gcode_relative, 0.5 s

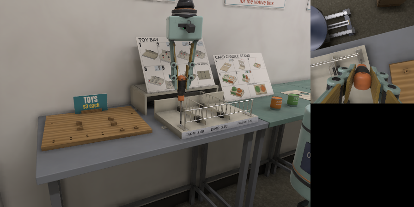R 536 -339 217, 0 0 -100, 93 -38 0, 31. Base. Camera 1001 391 411, -41 -86 -31, -90 43 0

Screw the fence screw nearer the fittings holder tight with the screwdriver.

G91 G1 X-0.2 Y0.1 Z-3.5 A0.0 B-0.1 C2.1 S21.9
